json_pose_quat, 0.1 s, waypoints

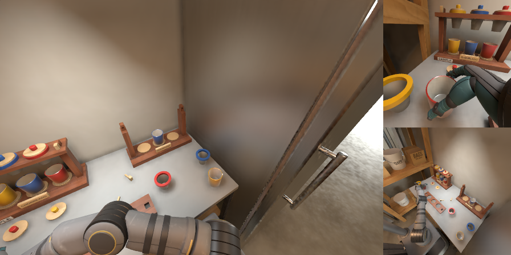R 413 602 68, 7 65 -76, 99 -11 0, 81, tips 13 -9 104, 20 88 105, 6 88 105. Base. Camera 12 114 710, 66 -43 -62, -54 -84 0
{"arm": {"position": [0.413, 0.602, 0.068], "rotation": [0.232, -0.698, -0.627, -0.257], "gripper": 0.081, "thumb": [0.013, -0.009, 0.104], "index": [0.020, 0.088, 0.105], "middle": [0.006, 0.088, 0.105]}, "base": [0.000, 0.000, 0.000]}

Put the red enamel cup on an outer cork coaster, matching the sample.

{"arm": {"position": [0.414, 0.602, 0.067], "thumb": [0.013, -0.006, 0.105], "index": [0.020, 0.083, 0.106], "middle": [0.006, 0.086, 0.105]}, "base": [0.000, -0.001, 0.000]}
